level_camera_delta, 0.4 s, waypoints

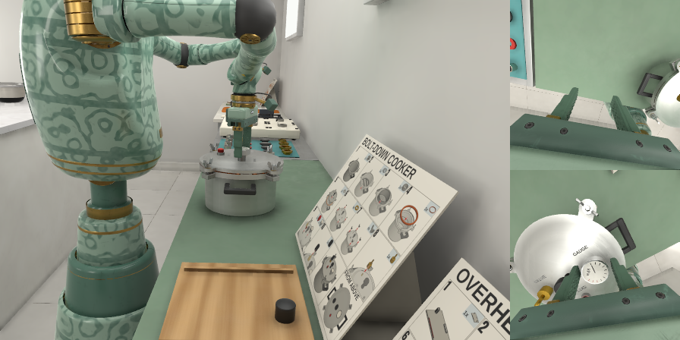R -25 242 1062, 1 100 0, -31 0 -95, 55. L -38 168 1453, 0 100 0, 1 0 -100, 60. Base. Camera 422, 1 27 96, 100 -4 0

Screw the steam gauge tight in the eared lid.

R499501500499391500500 L500500500 B500500500
